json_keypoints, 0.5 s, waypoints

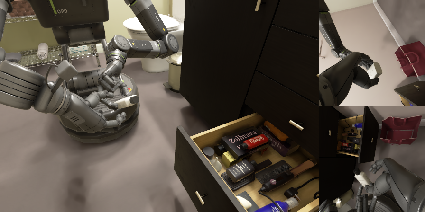R 657 54 597, -64 68 -35, 62 20 -76, 45, tips 15 16 124, 24 77 125, 6 77 125, -10 40 66, -21 39 59. L 594 80 559, 84 30 -44, -36 93 -6, 36, tips 16 -21 124, 24 -71 125, 6 -72 125, -10 -42 56, -22 -42 51. Camera 1069 29 920, -73 27 -63, 36 93 -1
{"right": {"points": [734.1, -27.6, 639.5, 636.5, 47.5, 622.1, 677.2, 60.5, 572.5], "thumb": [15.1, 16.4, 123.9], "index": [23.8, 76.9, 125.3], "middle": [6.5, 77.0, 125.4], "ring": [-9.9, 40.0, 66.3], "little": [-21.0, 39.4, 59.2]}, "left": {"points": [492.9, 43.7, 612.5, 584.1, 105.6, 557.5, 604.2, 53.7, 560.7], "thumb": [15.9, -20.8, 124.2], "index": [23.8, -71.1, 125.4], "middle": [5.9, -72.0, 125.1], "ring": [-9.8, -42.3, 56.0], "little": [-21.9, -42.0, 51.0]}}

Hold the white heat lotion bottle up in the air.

{"right": {"points": [732.3, -26.2, 638.7, 634.9, 49.2, 621.3, 675.7, 62.1, 571.9], "thumb": [15.2, 16.3, 123.9], "index": [23.8, 77.2, 125.0], "middle": [6.5, 76.7, 125.9], "ring": [-9.8, 40.0, 65.8], "little": [-20.7, 38.7, 59.3]}, "left": {"points": [492.5, 43.6, 612.8, 586.2, 98.9, 558.2, 601.2, 60.3, 560.6], "thumb": [16.9, -43.4, 118.3], "index": [22.6, -60.2, 123.1], "middle": [5.4, -61.3, 122.1], "ring": [-9.8, -42.5, 55.7], "little": [-21.3, -41.3, 51.3]}}
